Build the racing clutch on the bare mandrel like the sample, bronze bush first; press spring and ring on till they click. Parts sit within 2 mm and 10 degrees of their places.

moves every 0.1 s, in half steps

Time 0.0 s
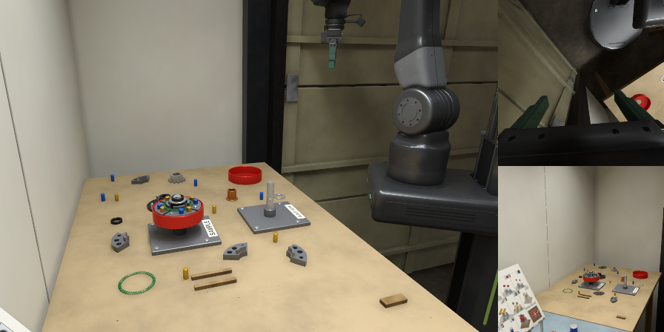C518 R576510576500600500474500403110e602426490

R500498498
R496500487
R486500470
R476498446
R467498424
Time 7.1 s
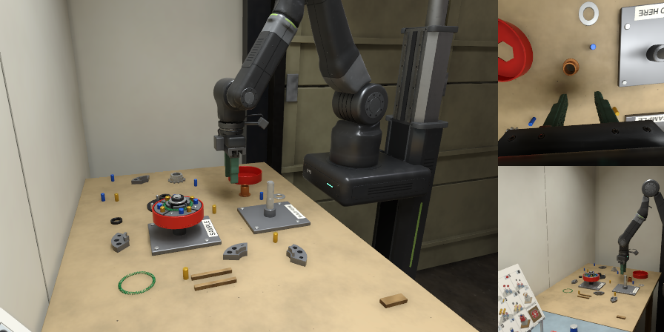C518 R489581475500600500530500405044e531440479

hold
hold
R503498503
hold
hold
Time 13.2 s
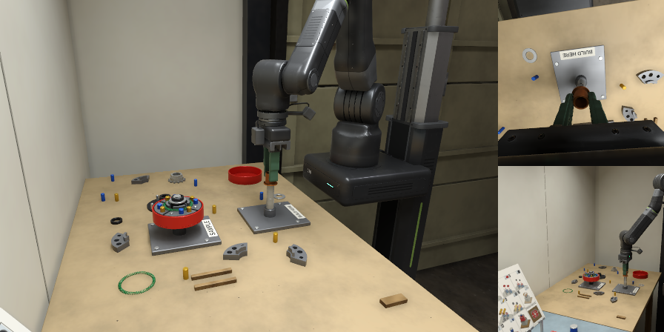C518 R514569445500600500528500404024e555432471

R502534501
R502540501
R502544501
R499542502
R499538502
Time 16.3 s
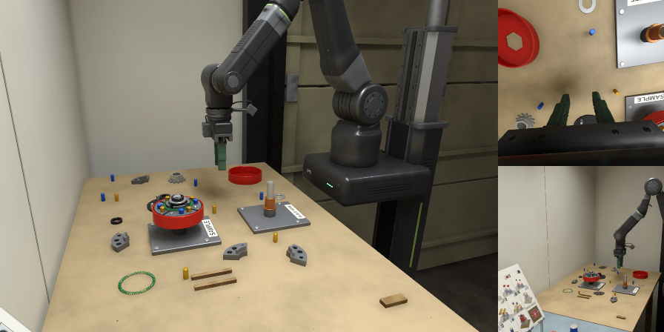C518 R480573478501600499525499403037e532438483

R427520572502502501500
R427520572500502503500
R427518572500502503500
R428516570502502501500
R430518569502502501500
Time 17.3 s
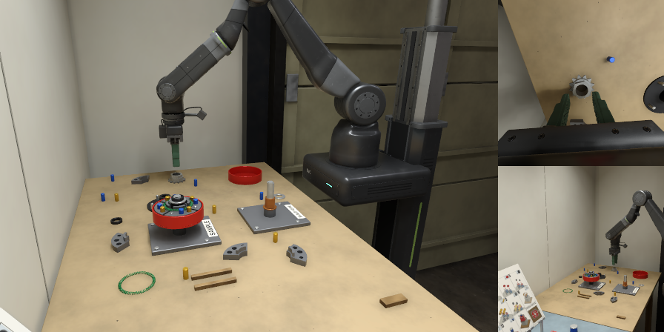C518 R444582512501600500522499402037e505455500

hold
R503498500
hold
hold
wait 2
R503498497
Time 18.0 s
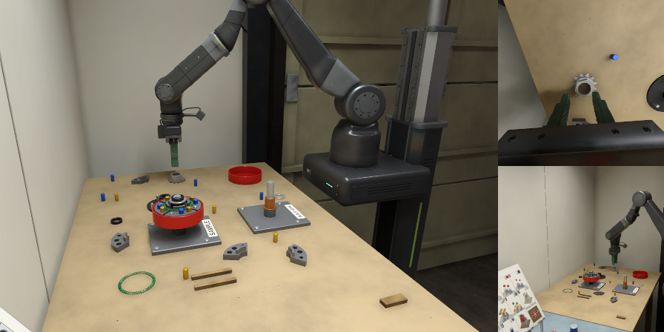C518 R443582513500600500521500402037e505456501

hold
hold
hold
R504504498500500500523
R507512495
R507516492
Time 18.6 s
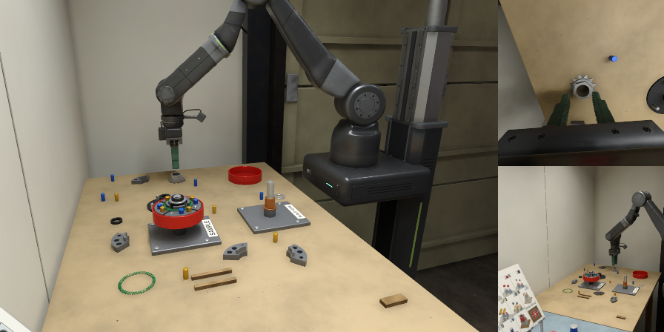C518 R444584512501600500521500402037e504456500

R505518494
R505526497
R504532498
R501532498
R501528498
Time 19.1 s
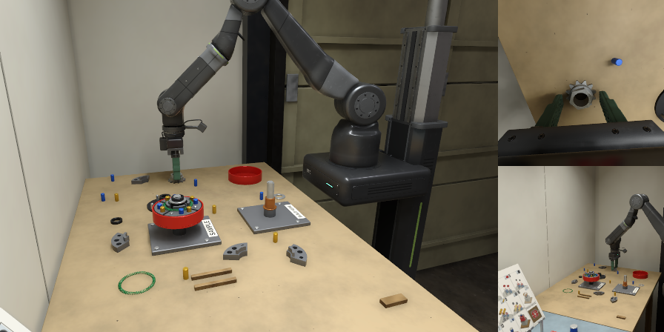C518 R444592511501600500521500402060e501460499

R501516498
hold
hold
R503498500502500501460
R503498500502500501460
R501498498500500500460
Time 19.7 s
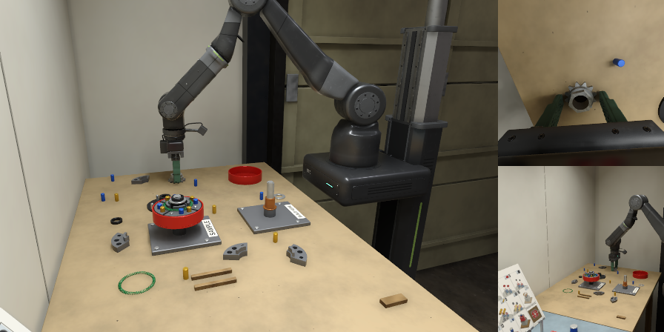C518 R444593511500600500521500402060e500461499

hold
R502498501500500500460
R502498501499500502490
R503496500499500502490
R503480500500500500490
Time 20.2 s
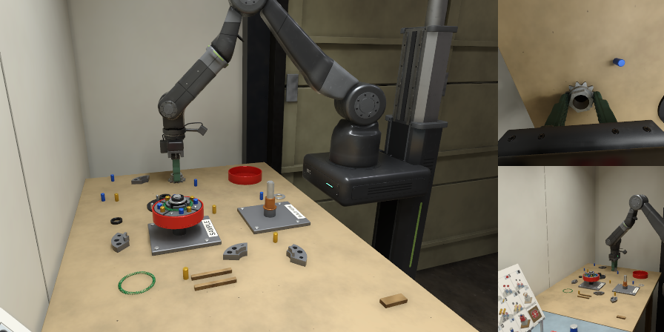C518 R444593511500600500521500402041e500461499

R503460497
R512442489500498500500
R525438477500496500500
R547450456500492500500
R565468440500488500500
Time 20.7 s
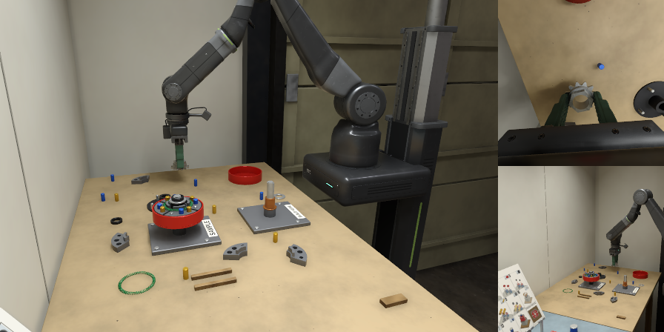C518 R448581507500600500524500403041e510451497

R573476431500486500500
R573476431500486500500
R573478431500486500500
R573478431498486499500
R575478432498486499500
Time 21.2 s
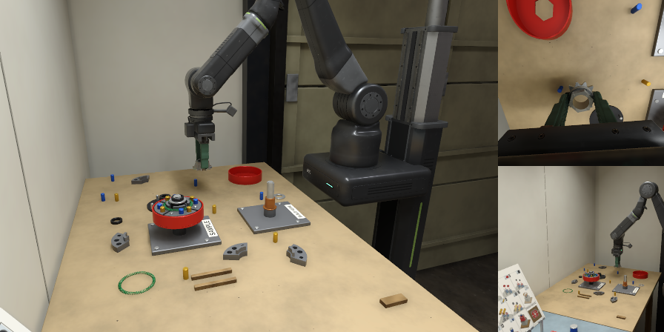C518 R470574487499600500538500407041e525441487

R575478432500488500500
R573478431500488500500
R573478431498486499500
R573478431498486499500
R573478431498486499500
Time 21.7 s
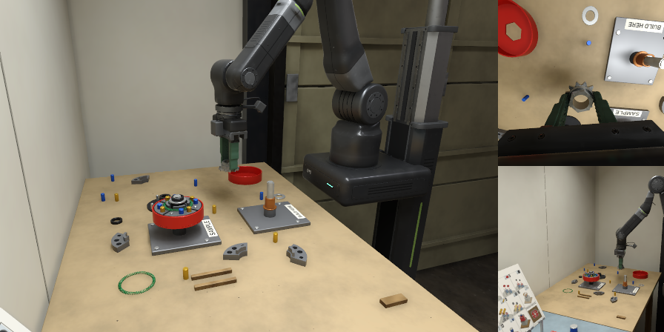C518 R490569468499600500549500413041e541434480

R573478431498486499500
R575482432500486500500
R571488434500488500500
R565496437498488499500
R551502454498490499500
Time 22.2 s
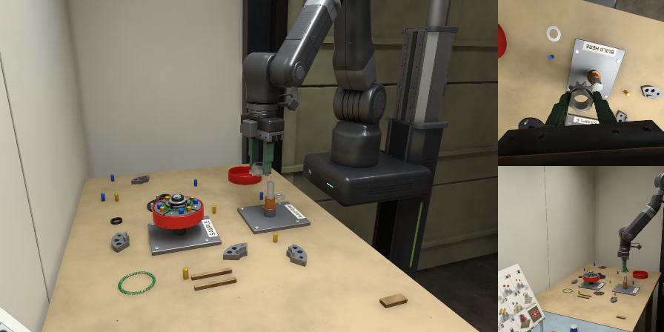C518 R509565449499600500560501420041e555431476

R533506471498494499500
R516504485
hold
hold
hold
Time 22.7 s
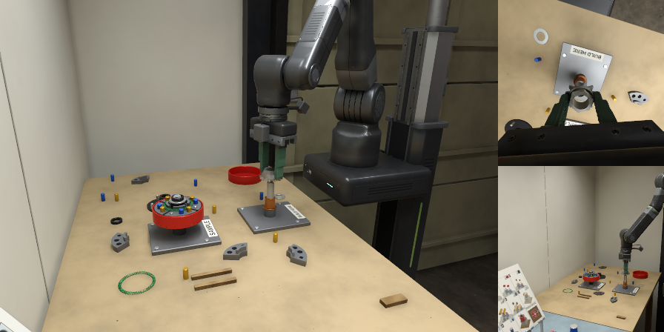C518 R514566445500600500562500421041e557431473

hold
hold
R499500502
R497500503
hold
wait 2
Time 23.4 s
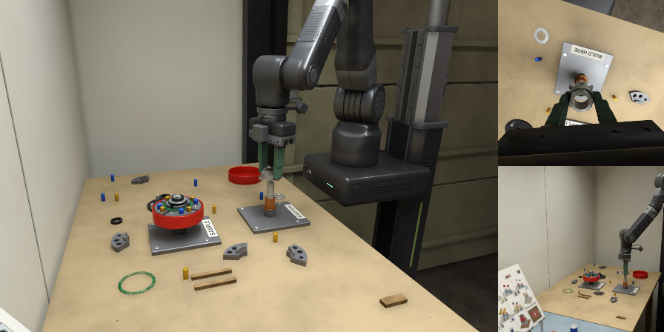C518 R513567445500600500562500421041e557431473

R502514501
R502532501
R502542501500498500500
R503542503
R502534504
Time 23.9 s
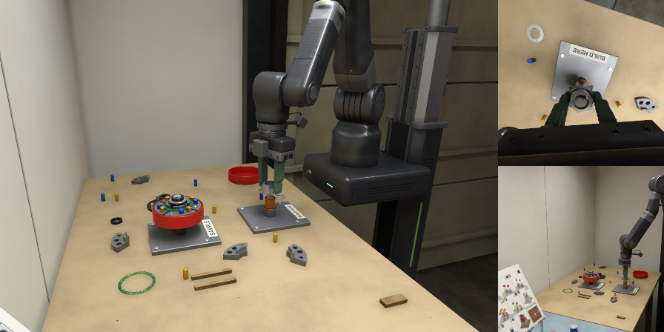C518 R514576445500600500562500422041e551435467

R500520503
R502512501500500500500
R502510501
R502514501
R502518501
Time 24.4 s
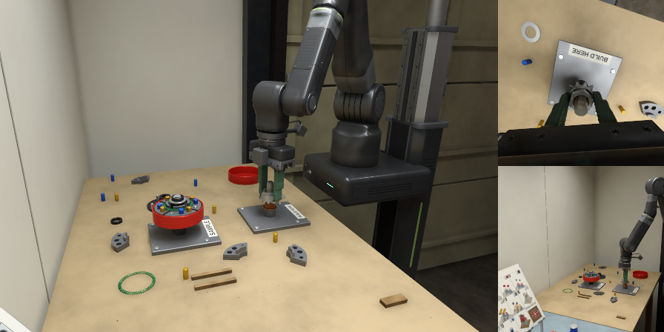C518 R514581445500600500562500422041e548438463

R502524501
R500526503
R500516503
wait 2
R502500501500500500513
hold
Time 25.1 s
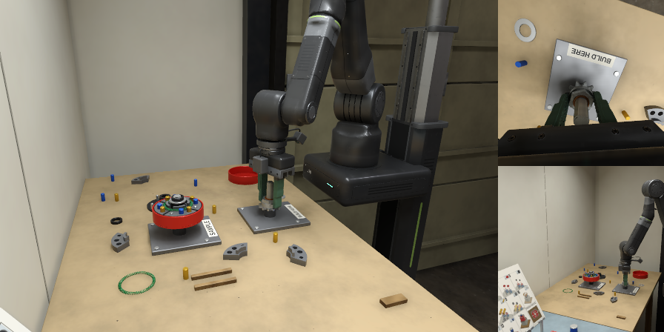C518 R514585445500600500562500422041e545441459

hold
hold
hold
hold
R499488502
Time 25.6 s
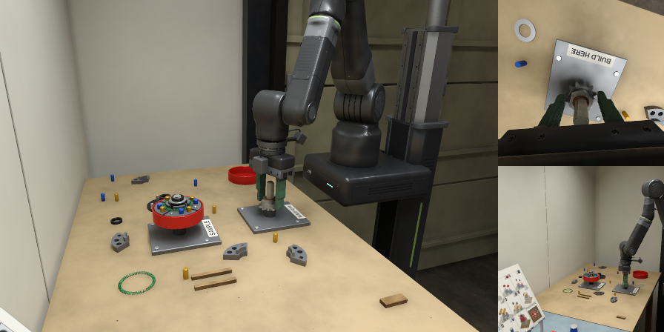C518 R514585445500600500562500422054e545441459

R499468502
R502450501
R503438503
R501434508
R496436520
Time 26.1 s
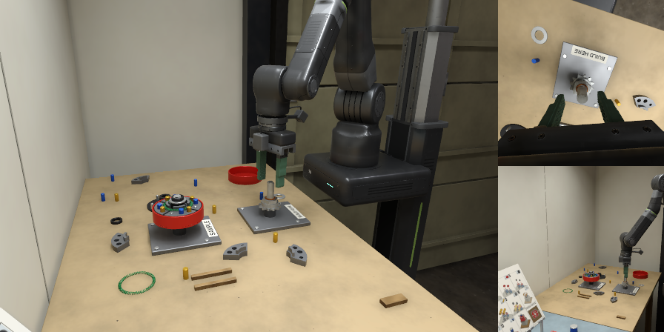C518 R514572446500600500562500422054e553433470

R489454543500504500500
R481482576500506500500
R477506597500506500500
R474516600500506500500
R474518600502506501500
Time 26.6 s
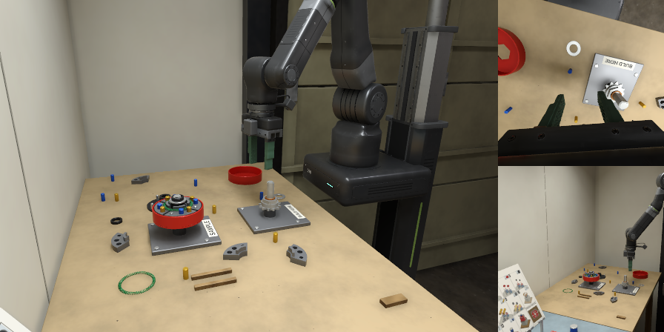C518 R508568468500600499558499419054e553430482

R474520600503508500500
R474522600502508501500
R476522601502506501500
R476522601502506501500
R474522600502506501500
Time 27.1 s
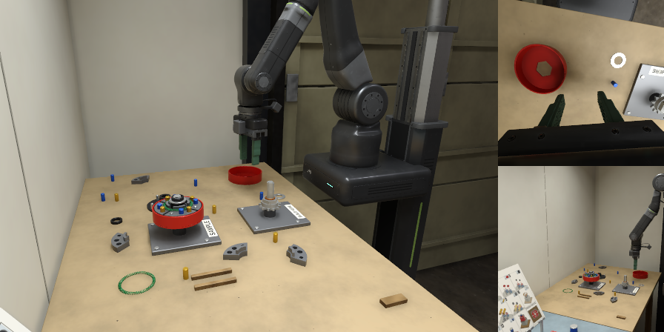C518 R501574496500600499553499415054e542432491

R474522600503506500500
R474520600502506501500
R476520598502508501500
R475520595502508501500
R480518581
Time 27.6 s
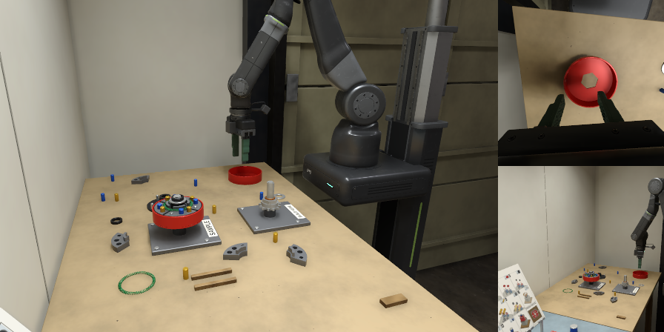C518 R494580522500600499547499412054e530436505

R485514556503504500500
R492508533
R497502513
hold
hold
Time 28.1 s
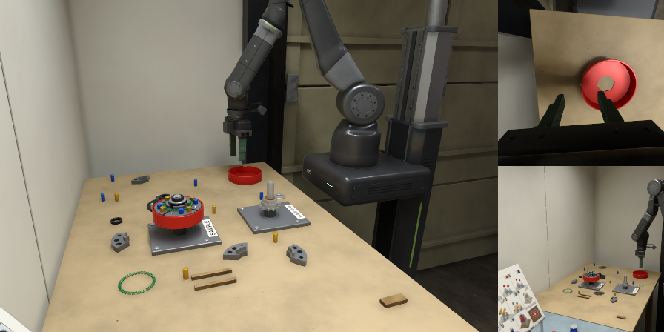C518 R492581528500600500546500411054e526438510

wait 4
R504500498
hold
R501498498
hold
R501502498500500500472
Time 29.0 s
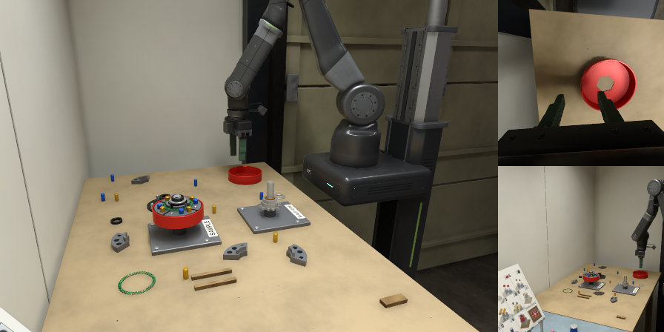C518 R492581528500600500546500411054e526438509

R503516500
R503530500
R503538500
R501540498
R501536498
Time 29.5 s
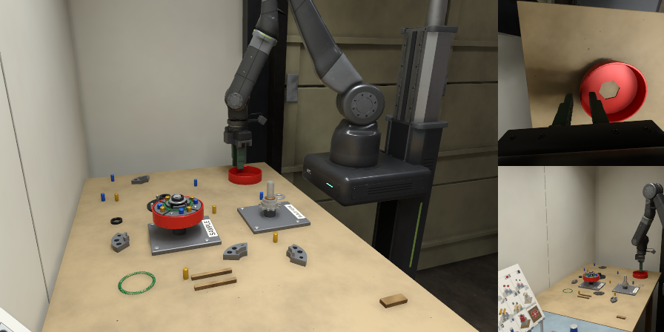C518 R492589528500600500546500411026e518444510

R501528498
R503514500
hold
hold
hold
R500500500500500500474
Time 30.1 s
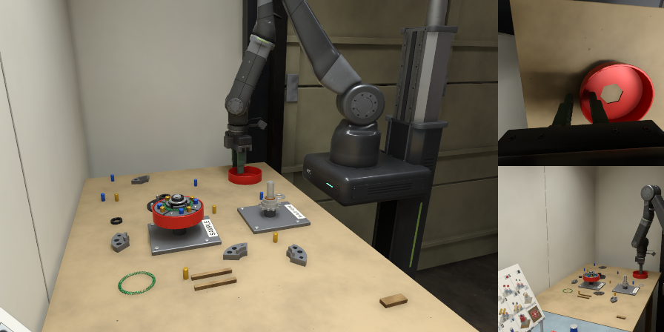C518 R493593528500600500546500411026e515446510

hold
hold
hold
hold
R503498500
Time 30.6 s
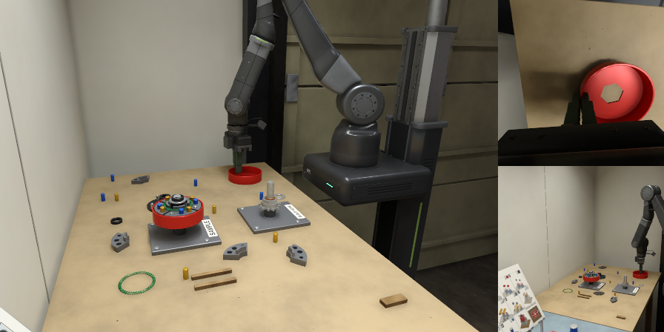C518 R492593528500600500546500411003e514447510

R503488500
R503468500
R504448490
R507434477499498502500
R509436453499496502500
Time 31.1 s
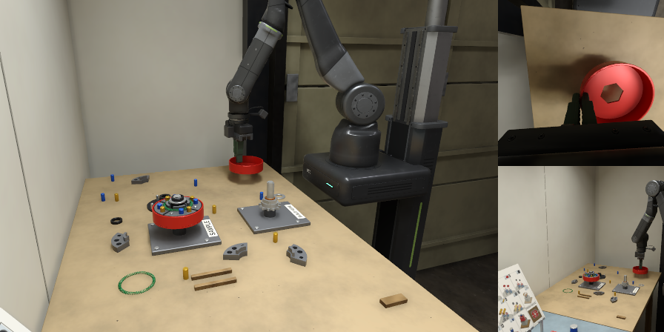C518 R493582525499600501547501412003e524440508

R515452425498494499500
R518464407498492499500
R519466402498492499500
R520466401498492499500
R520468401497492500500
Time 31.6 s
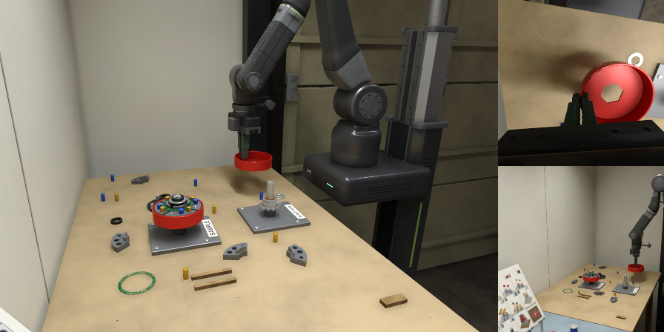C518 R497573502500600501552501415003e539432495

R519468402497492500500
R519468402498492499500
R517470401498492499500
R519478399496492499500
R519486399496492499500
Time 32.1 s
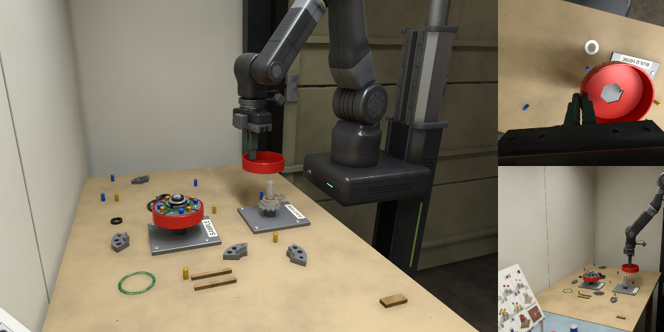C518 R502566475499600501559501419003e551429486

R516492402498492499500
R516500418498494499500
R512506441
R506506466497498497500
hold
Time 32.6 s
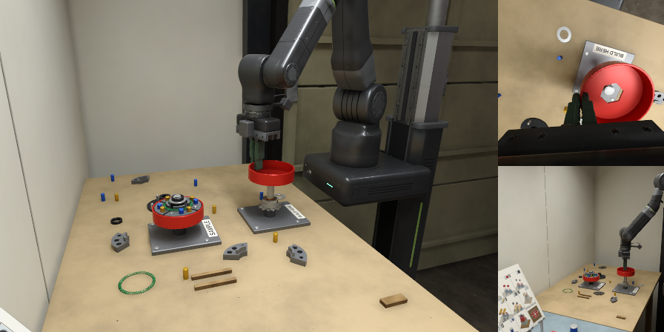C518 R505566455500600501562501422003e552431477

hold
R502496501
hold
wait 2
R500498503
hold
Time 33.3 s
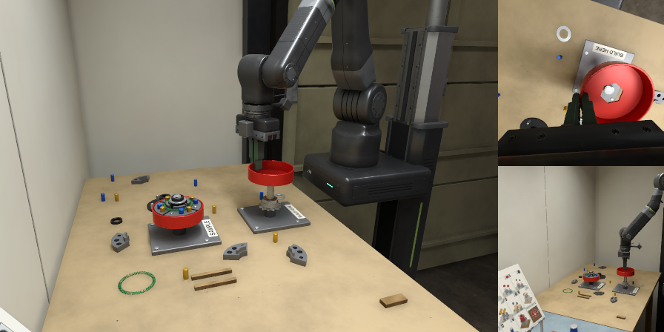C518 R505566455500600500562500422003e552431477

hold
hold
R502514501
R502532501
R502542501
R502542501497500500500
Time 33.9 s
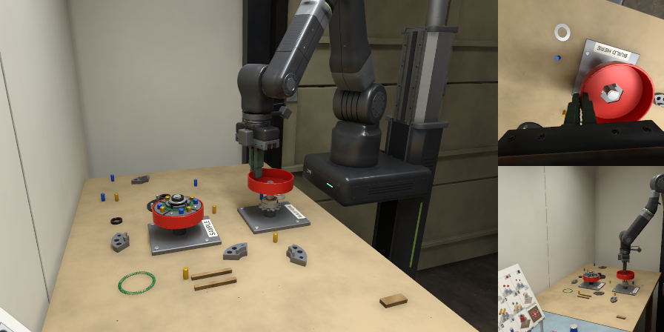C518 R505573455500600501562500422003e548434473

R503534503
R503522503
R502512501
R502508501
R502508501
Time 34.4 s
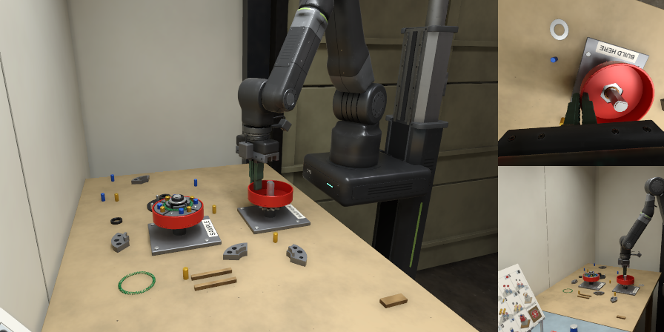C518 R505580455500600500562500422003e543437468

R502510501
R502506501
hold
hold
hold
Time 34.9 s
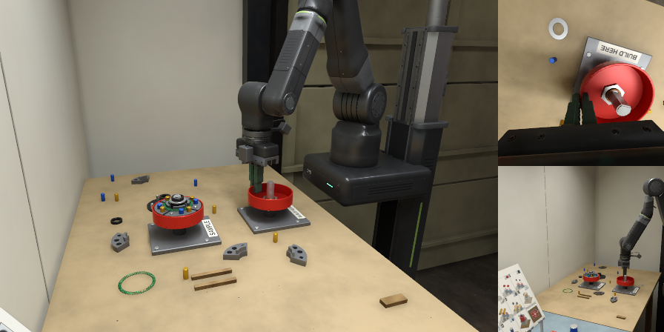C518 R505582456500600500562500422003e541438467

R502498501500500500515
hold
hold
hold
hold
hold
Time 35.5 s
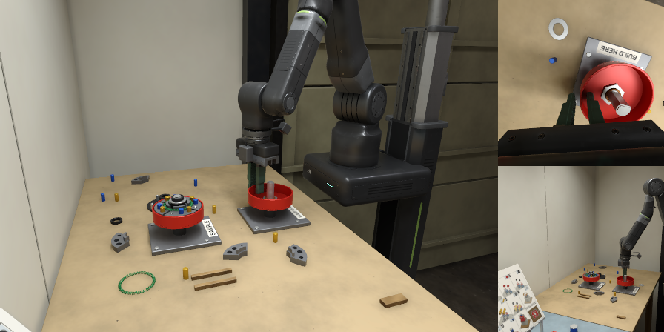C518 R505581456500600500562500422018e541438467

R502488501
R502468501
R502448501
R499436502
R478444504500498500500
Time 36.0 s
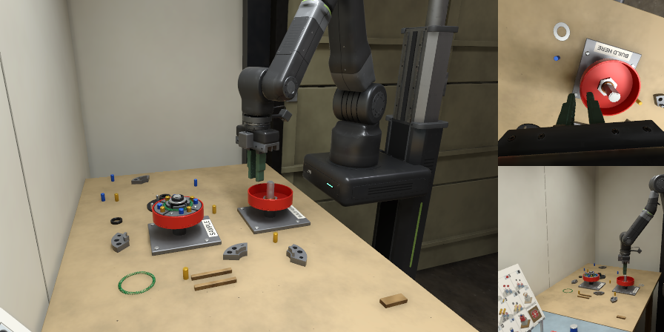C518 R505571455500600500562500422018e549433474

R444470510500492500500
R414496513500486500500
R400516514500484500500
R397526514500484500500
R397528514502484501500
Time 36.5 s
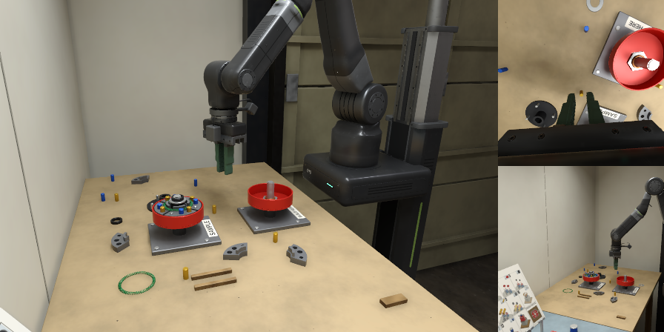C518 R483571458500600499571499430018e536438475

R397526514502482501500
R399526515500482500500
R399526515499484502500
R402524515500486503500
R419520514502488501500
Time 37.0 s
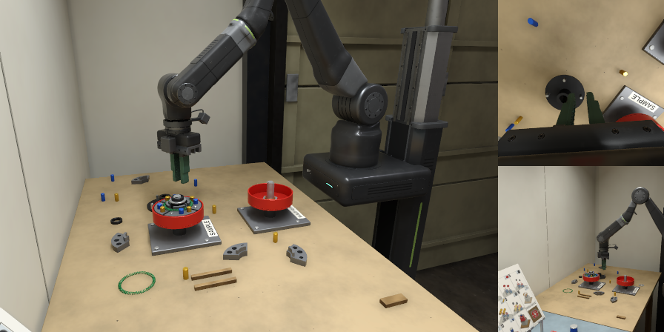C518 R454578462500600500581500442018e516451474

R441514510502490501500
R466508505500494503500
R489502501499498502500
hold
R502498501
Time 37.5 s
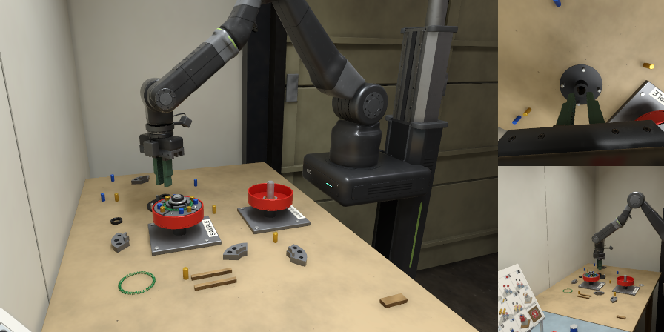C518 R445581464500600500584500446018e510456474

hold
R502502501500500500526
R502508501
R502514501
R503516500
R503520500
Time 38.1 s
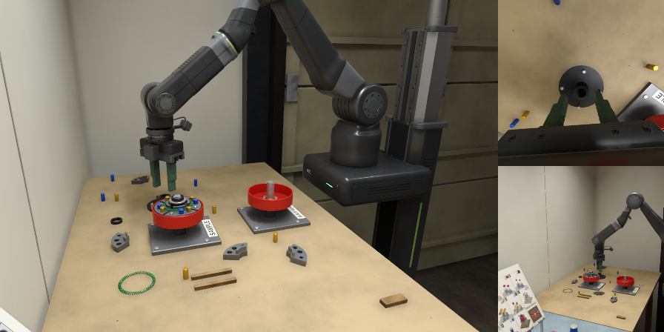C518 R445584464500600500584500446044e509458474

R500528500
R502532501
R502534501
R502524501
R502510501
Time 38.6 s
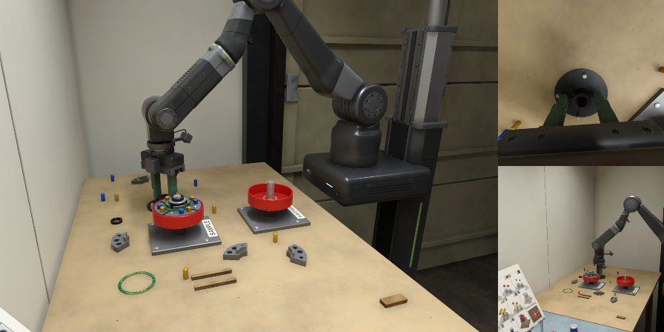C518 R445592464500600500584500446044e505463472

hold
hold
hold
R500498500500500500460
R500498500500500500460
R503500500500500500460
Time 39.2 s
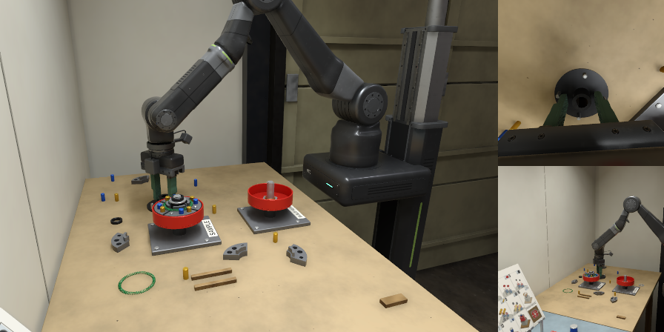C518 R445592464500600500584500446038e505463472

hold
R502498501499500502472
hold
R502496501
R502478501
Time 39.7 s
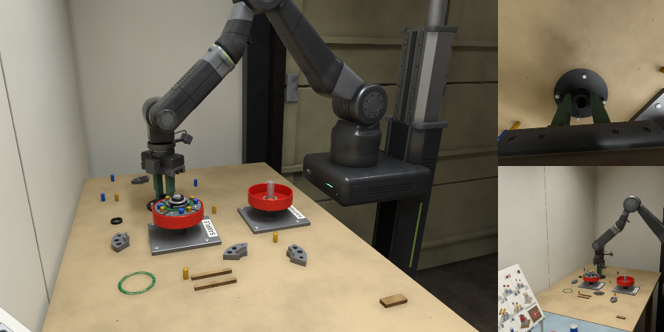C518 R445592464500600500584500446029e505463472

R503456500502502501500
R515438498502514501500
R531432492500530500500
R550446488498550499500
R565466483498566499500
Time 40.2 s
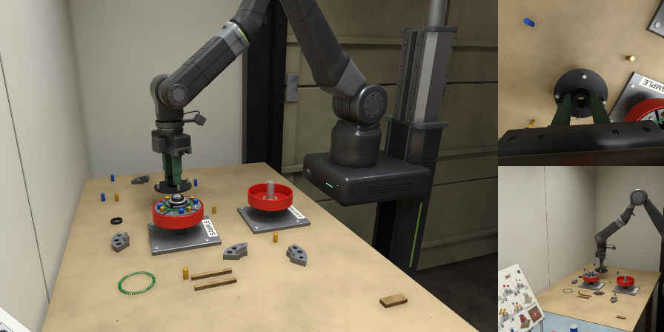C518 R453577462500600500565500424029e515452474

R571474479500574500500
R572474481500574500500
R571472482498574499500
R571472482498574499500
R571474482500574500500
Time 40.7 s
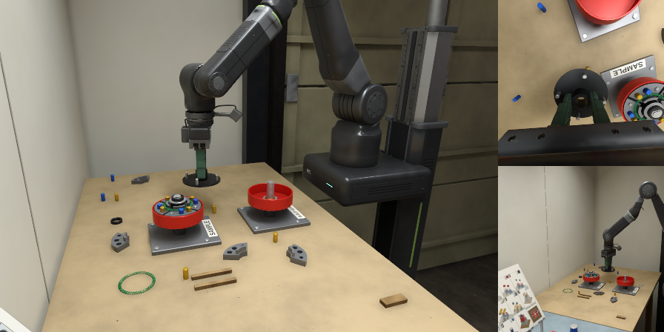C518 R471571457499600500506500400029e529442473

R571474482500576500500
R571474482498576499500
R571474482498574499500
R571476482498574499500
R571480482500574500500
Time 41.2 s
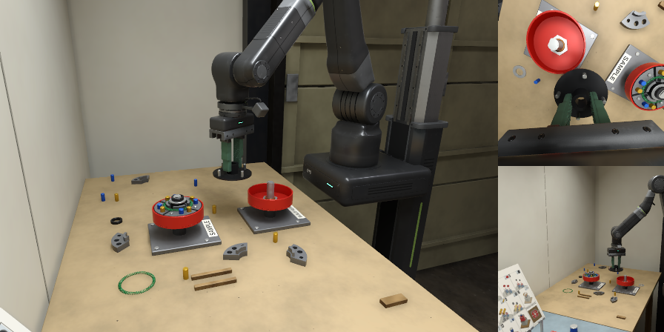C518 R491565451500600500438500421029e544434475

R571488482500574500500
R571494482498574499500
R568498483498572499500
R563498483500568500500
R549502490500554500500
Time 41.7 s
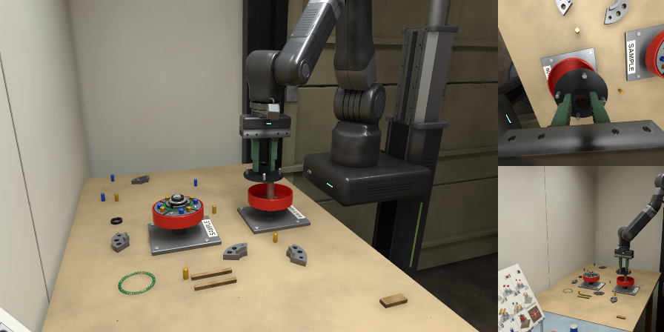C518 R511564446499600501401500483029e556431475

R534504495498536499500
R515502498498518499500
R506500500
hold
hold
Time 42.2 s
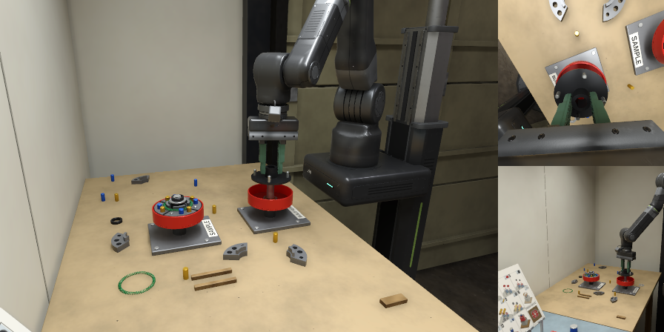C518 R514565445500600500400500495029e558430474

R500502503
R500508503500498500500
R500510500
R500508500
R502510501
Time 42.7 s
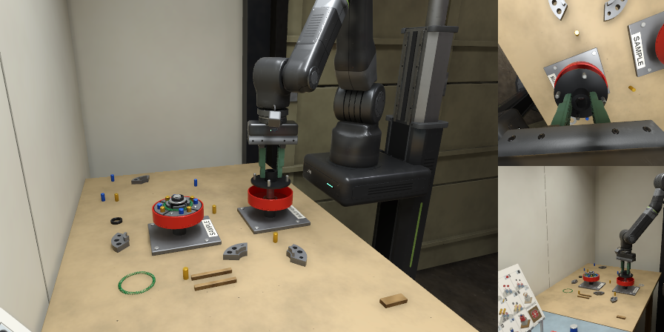C518 R514568445500600500400500494029e556431473

R500516503
R500526503
R502532501
R502532501
R502526501
